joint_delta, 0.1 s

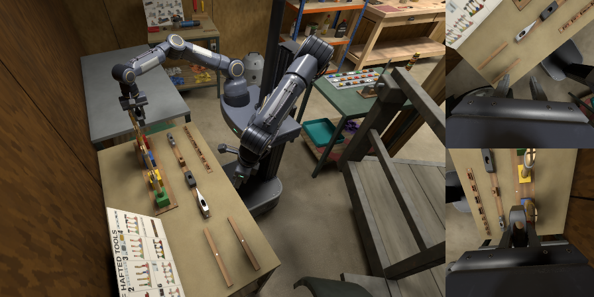R joints 1 61 44 49 -55 91 -57, 621 -94 1079, 0 0 -100, 100 0 0, 27. L joints 46 7 15 101 -10 59 -74, 375 428 1083, 12 -12 -98, -71 -71 0, 43. Torso joints 591. Base. Camera 622 800 1746, -30 -60 -74, -89 45 -1

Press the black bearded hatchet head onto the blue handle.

R465539486403488529455474 L500500500500500500499500 B500500500
